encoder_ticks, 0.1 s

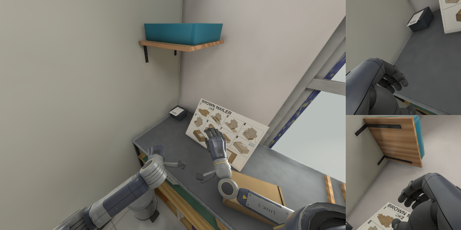R joints 89 53 -132 113 -85 -56 121, 501 -227 1058, 94 -2 -35, 35 0 94, 30, tips 15 24 124, 21 69 125, 4 69 125, -13 70 121, -28 72 110. L joints 24 31 -79 110 -12 -88 58, 465 14 955, 24 -1 -97, -97 2 -24, 36, tips 15 -21 124, 21 -72 125, 4 -72 125, -13 -73 122, -28 -75 109. Torso joints 636. Base. Camera 122 -11 1509, 78 -9 -62, -11 -99 0
3063,2651,542,3337,1081,1407,3430,30,15,24,124,21,69,125,4,69,125,-13,70,121,-28,72,110,2317,2405,1145,3304,1910,1048,2710,36,15,-21,124,21,-72,125,4,-72,125,-13,-73,122,-28,-75,109,636,0,0,2048

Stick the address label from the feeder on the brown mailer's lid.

3067,2653,539,3339,1079,1405,3433,30,15,24,124,21,70,125,4,70,126,-13,70,121,-27,72,110,2314,2405,1144,3305,1908,1045,2711,36,15,-21,124,21,-72,125,4,-72,125,-13,-73,122,-28,-75,109,636,31,43,2108
